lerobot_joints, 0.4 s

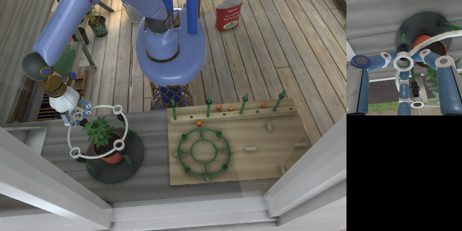R joints 33 29 -6 86 3 65 -91, 458 -302 209, -1 1 -100, 62 78 1, 27, tips 0 -23 146, 18 10 145, -18 10 145. Torso joints 578. Base. Camera 920 60 887, -54 -3 -84, 5 100 -7
{"j1.pos": 33.3, "j2.pos": 29.0, "j3.pos": -5.6, "j4.pos": 86.4, "j5.pos": 3.3, "j6.pos": 65.5, "j7.pos": -91.0, "grip.pos": 19, "thumb_x.pos": 0.0, "thumb_y.pos": -23.1, "thumb_z.pos": 145.9, "index_x.pos": 18.4, "index_y.pos": 10.5, "index_z.pos": 145.2, "middle_x.pos": -17.6, "middle_y.pos": 10.4, "middle_z.pos": 144.9, "t1.pos": 578.2, "forward.pos": 0.0, "left.pos": 0.0, "turn_left.pos": 0.0}

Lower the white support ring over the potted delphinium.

{"j1.pos": 33.0, "j2.pos": 29.8, "j3.pos": -5.7, "j4.pos": 87.5, "j5.pos": 3.0, "j6.pos": 63.8, "j7.pos": -90.4, "grip.pos": 9, "thumb_x.pos": 0.0, "thumb_y.pos": -6.1, "thumb_z.pos": 138.9, "index_x.pos": 4.4, "index_y.pos": -2.5, "index_z.pos": 136.2, "middle_x.pos": -4.6, "middle_y.pos": -1.6, "middle_z.pos": 137.9, "t1.pos": 578.2, "forward.pos": 0.1, "left.pos": -0.1, "turn_left.pos": 0.0}
